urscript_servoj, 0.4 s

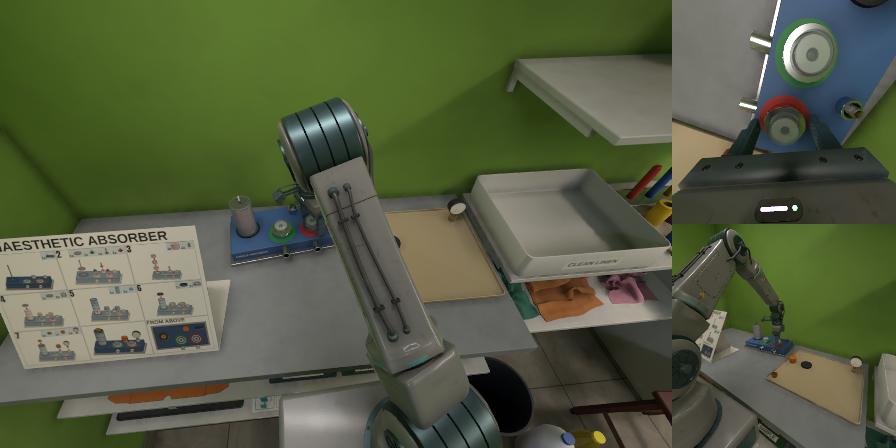R joints -23 45 -17 90 17 47 62, 617 116 68, 0 1 -100, 89 46 1, 70. Torso joints 592. Base. Camera 2 139 723, 67 -10 -73, -15 -99 0
servoj([-0.4036, 0.7881, -0.2957, 1.5791, 0.2978, 0.8130, 1.0797])
rq_move(94)
set_torso([0.592])
set_base([0.000, 0.000, 0.0000])

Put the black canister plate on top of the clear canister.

servoj([-0.4090, 0.7772, -0.3020, 1.5774, 0.2954, 0.8264, 1.0898])
set_base([0.000, 0.000, 0.0002])
